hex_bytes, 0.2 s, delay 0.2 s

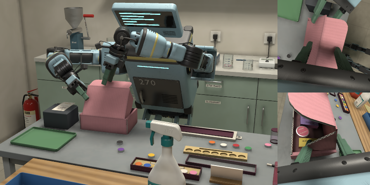R -228 517 1517, 62 53 -58, -25 -57 -78, 60. L -143 428 1514, -34 94 4, 29 6 95, 58. Base. Camera 1514, 0 31 95, 100 1 0

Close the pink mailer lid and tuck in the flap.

8008008008008008008007B87D28AA7EF80D7F991F800800800
